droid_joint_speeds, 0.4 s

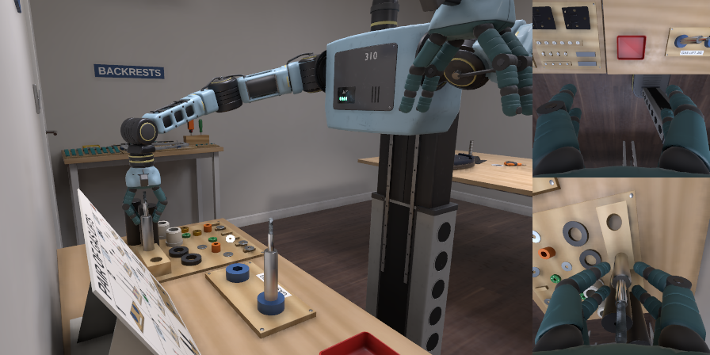R joints 76 37 -95 60 87 -73 34, 577 -285 124, 0 0 -100, 99 -16 0, 29, tips 19 -21 131, 19 24 131, -19 23 131, -19 -24 131. L joints -37 86 67 126 106 -115 127, 321 371 412, 0 0 -100, 0 -100 0, 112, tips 19 66 131, 19 -66 131, -19 -66 131, -19 66 131. Torso joints 775. Base. Camera 758 632 416, -50 -84 -21, -86 51 0

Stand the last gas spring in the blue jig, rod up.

[0.00, 0.00, 0.00, 0.01, 0.00, 0.00, 0.01, 0.89, 0.000, 0.018, 0.000, 0.000, -0.014, 0.000, 0.000, -0.018, 0.000, 0.000, 0.014, 0.000, 0.00, 0.00, 0.00, 0.00, 0.00, 0.00, 0.00, 0.00, 0.000, 0.000, 0.000, 0.000, 0.000, 0.000, 0.000, 0.000, 0.000, 0.000, 0.000, 0.000, 0.000, 0.000, 0.000, 0.000]
